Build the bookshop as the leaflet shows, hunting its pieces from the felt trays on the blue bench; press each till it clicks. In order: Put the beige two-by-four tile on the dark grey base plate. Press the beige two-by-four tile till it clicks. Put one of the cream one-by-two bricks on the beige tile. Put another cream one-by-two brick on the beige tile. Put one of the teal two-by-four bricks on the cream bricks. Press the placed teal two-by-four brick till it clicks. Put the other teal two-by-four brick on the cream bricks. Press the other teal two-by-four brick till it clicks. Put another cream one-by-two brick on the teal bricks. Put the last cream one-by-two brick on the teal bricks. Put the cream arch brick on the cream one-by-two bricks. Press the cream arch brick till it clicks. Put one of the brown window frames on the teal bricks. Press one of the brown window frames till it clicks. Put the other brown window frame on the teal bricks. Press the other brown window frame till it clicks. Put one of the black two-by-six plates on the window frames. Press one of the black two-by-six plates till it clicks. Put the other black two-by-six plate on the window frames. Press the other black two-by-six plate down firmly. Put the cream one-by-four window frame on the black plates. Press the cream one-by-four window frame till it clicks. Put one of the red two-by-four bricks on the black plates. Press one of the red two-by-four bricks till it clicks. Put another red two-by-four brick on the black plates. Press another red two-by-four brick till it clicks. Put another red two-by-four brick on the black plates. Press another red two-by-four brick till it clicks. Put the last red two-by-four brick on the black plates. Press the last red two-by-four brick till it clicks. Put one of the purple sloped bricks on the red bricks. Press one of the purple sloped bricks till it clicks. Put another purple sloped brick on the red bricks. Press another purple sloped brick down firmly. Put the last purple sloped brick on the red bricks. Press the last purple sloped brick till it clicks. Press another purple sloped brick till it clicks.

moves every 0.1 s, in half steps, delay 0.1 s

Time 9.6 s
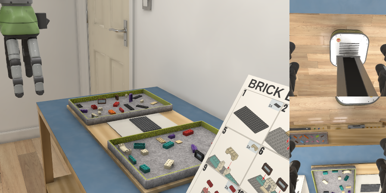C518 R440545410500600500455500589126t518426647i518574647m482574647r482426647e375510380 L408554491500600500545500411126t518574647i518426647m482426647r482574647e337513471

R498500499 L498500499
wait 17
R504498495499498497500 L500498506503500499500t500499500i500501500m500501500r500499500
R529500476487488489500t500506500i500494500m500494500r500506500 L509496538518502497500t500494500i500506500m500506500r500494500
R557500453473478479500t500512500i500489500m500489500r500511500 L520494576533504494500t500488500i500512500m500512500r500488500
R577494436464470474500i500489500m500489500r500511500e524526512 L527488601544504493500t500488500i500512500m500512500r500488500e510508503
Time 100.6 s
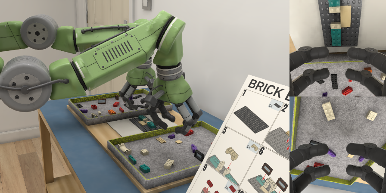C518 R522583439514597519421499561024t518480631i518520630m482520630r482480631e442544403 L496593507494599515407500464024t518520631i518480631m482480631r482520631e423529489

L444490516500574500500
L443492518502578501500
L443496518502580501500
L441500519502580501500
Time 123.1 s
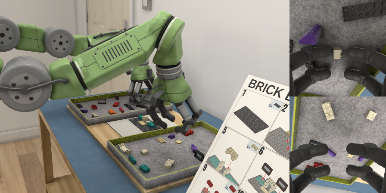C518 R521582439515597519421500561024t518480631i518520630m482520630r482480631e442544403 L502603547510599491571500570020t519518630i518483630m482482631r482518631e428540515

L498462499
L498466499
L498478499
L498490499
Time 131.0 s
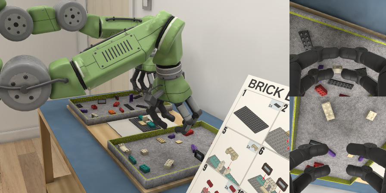C518 R522582439515597519421500561024t518480631i518520630m482520630r482480631e442544403 L502595553495600495571500430000t519508630i518495630m482487631r482513631e438519519

Li500503498
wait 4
L496498500
hold
L496498498
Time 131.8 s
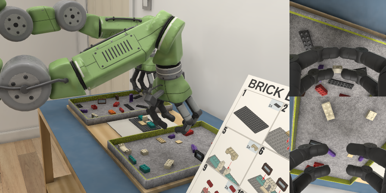C518 R521582439515597519421500561024t518480631i518520630m482520630r482480631e442544403 L502595553495600495571500430000t519508630i518495630m482487631r482513631e438519519

hold
L496496491498506495500
L492492476496518487500
L486492457491534478500
L481488436485552468500i500502498
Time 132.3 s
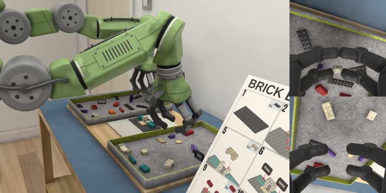C518 R522582439515597519421499561024t518480631i518520630m482520630r482480631e442544403 L502595551499600494567496426000t519508630i518495630m482487631r482513631e435521517

L478486426482562461500t500499499
L477486418481568459500i500502499
L479490417482568457500
L479492417480570456500
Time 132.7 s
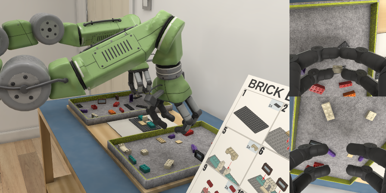C518 R521582439515597519421499561024t518480631i518520630m482520630r482480631e442544403 L498592536519596480529475408000t519508630i518495630m482487631r482513631e420530510

L479494417480570456500
L479496417479570458500
L479500417479570458500
L479500419480570456500
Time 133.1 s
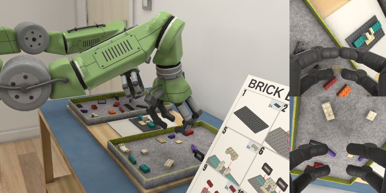C518 R521582439515597519421499561024t518480631i518520630m482520630r482480631e442544403 L495590519531584456474463411000t519508630i518495630m482487631r482513631e410536505

L479502417480570456500
L479504417480570456500
L479506417479570458500
L479508417479570458500
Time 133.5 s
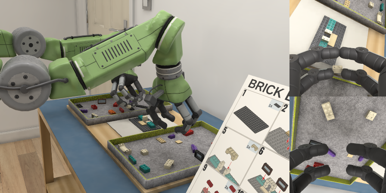C518 R521582439515597519421500561024t518480631i518520630m482520630r482480631e442544403 L491590502527568432426469440000t519508630i518495630m482487631r482513631e408540504

L481510418479568458500
L481512423481566459500
L483516437483554467500
L487522460490534479500
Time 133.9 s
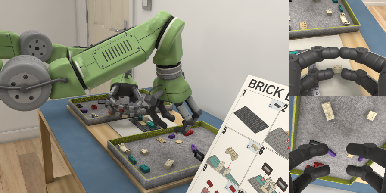C518 R521582439515597519421500562024t518480631i518520630m482520630r482480631e442544403 L486592485507552415401490486000t519508630i518495630m482487631r482513631e414542504

L492526480495516488500
L495526493
L496518498t500500499i500501499m500503499r500497499
L498508499t500504500i500495500m500500499r500500499
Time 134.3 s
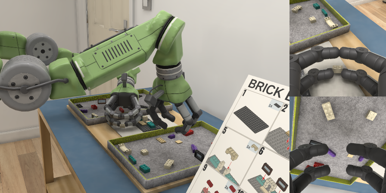C518 R522582439515597519421500561024t518480631i518520630m482520630r482480631e442544403 L485597479498547412400501503000t519508630i518495630m482487631r482513631e418545504

Lt500509501i500488501m500496500r500504500e495544497
Lt500510501i500486501m500495500r500505500e495542497
Lr500505500
Li500495500m500497500r500503500e494544499
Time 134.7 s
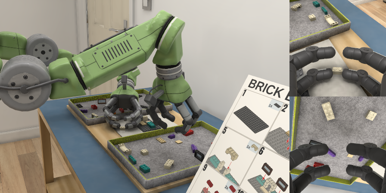C518 R521582439515597519421500561024t518480631i518520630m482520630r482480631e442544403 L485598479498548412400501502014t519516631i518486631m482484631r482516630e418545504

Lt500501500e494544499
Le495544497
L497490501t500499500
L498476499
L498464499
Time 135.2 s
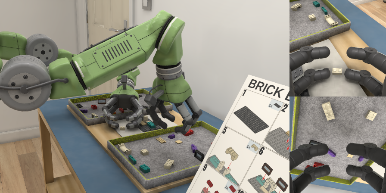C518 R521582439515597519421500561024t518480631i518520630m482520630r482480631e442544403 L485597479498548412400500502022t519519631i518481631m482481631r482518630e418545504

L498462499
L498472499
L497486501
hold
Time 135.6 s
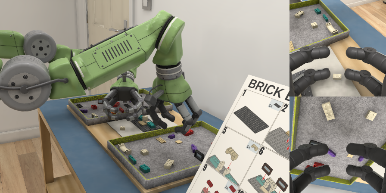C518 R521582439515597519421500561024t518480631i518520630m482520630r482480631e442544403 L485591479498548412400501502021t519518631i518481631m482481631r482518630e417542503

hold
hold
L497494496516502499500t500502500i500499500m500499500r500502500
L499492493534502499500
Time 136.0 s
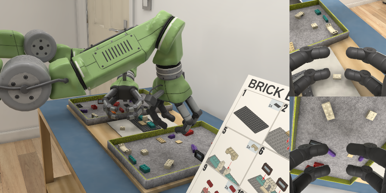C518 R522582439515597519421500561024t518480631i518520630m482520630r482480631e442544403 L485591479498548412400500502021t519518631i518481631m482481631r482518630e417542503

L499490488555500499500
L496492487568500499500i500499500m500499500
L497496487578500497500
L497504487581500496500
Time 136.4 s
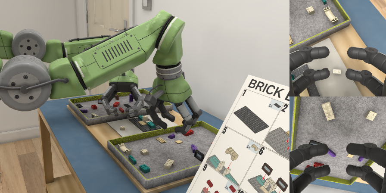C518 R521582439515597519421500561024t518480631i518520630m482520630r482480631e442544403 L484590478498579438400500503024t519520631i518480631m482480631r482520631e412541496

L499512488580500498500
L499516488575500498500
L500516491559500499500
L498514495541500499500
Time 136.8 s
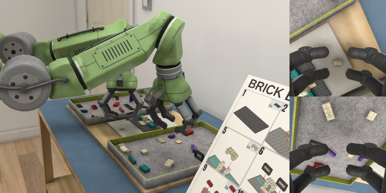C518 R522582439515597519421500561024t518480631i518520630m482520630r482480631e442544403 L485593477500599487400500503024t519520631i518480631m482480631r482520631e408542485

L498506499523500498500
hold
hold
hold
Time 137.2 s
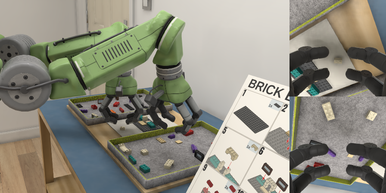C518 R522582439515597519421499561024t518480631i518520630m482520630r482480631e442544403 L485595477501600502400501503024t519520631i518480631m482480631r482520631e408543481

L497500501
hold
L497502501
hold
hold
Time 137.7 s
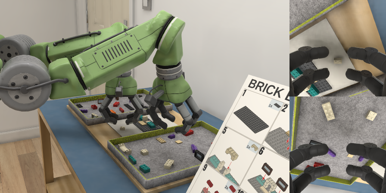C518 R522582439515597519421499561024t518480631i518520630m482520630r482480631e442544403 L485595477500600502400500503024t519520631i518480631m482480631r482520631e408543481

L497500501
hold
hold
L496514503497502501500
L495532504497504501500
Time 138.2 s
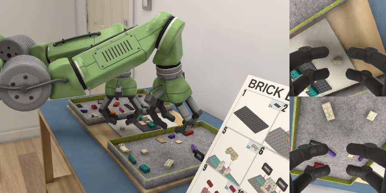C518 R522582439515597519421500561024t518480631i518520630m482520630r482480631e442544403 L485595477500600502400500503024t519520631i518480631m482480631r482520631e408543481

L495538504497504501500
L496530503
L497516501
hold
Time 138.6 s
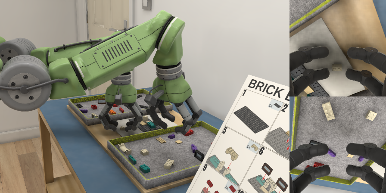C518 R522582439515597519421500561024t518480631i518520630m482520630r482480631e442544403 L484602478500600500400500505024t519520631i518480631m482480631r482520631e408546482

hold
Lt500497500i500503500m500503500r500497500
Lt500494500i500505500m500505500r500495500
Li500505500m500505500
Li500505500m500505500r500495500
